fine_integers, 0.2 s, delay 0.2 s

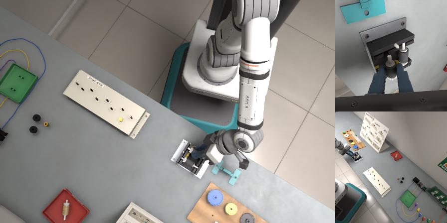R 436 -6 54, 27 -53 -80, 84 -27 46, 19. Camera 553 -81 1169, -20 -5 -98, -25 97 0
43617,-603,5448,21012,13597,-886,1875

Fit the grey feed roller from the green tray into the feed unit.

43629,-715,3759,20956,13686,-876,0
